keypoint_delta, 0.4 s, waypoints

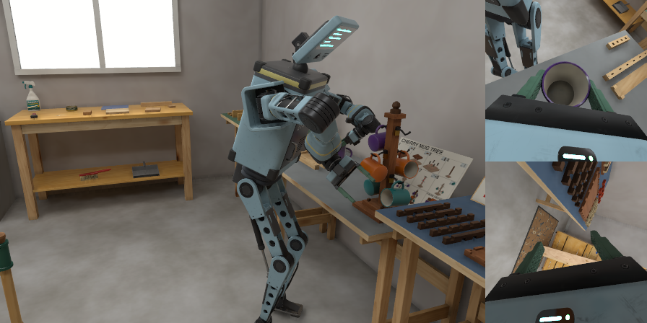R 419 475 1204, 57 47 -67, 61 -79 -4, 90. L 496 494 1865, -71 64 28, 37 0 93, 78. Base. Camera 706, 0 29 96, 100 0 0

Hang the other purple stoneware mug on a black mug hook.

R500500500 L445404394521527480543539494 B500500500
